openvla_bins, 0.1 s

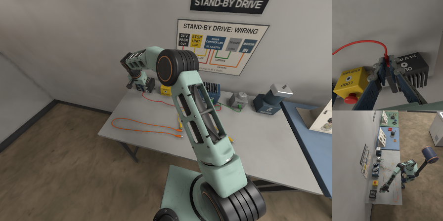R -163 -155 820, 7 32 95, -97 -21 14, 10. Base. Camera 642, 0 -61 -79

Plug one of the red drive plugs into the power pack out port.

120 127 136 128 129 128 0 128 128 128
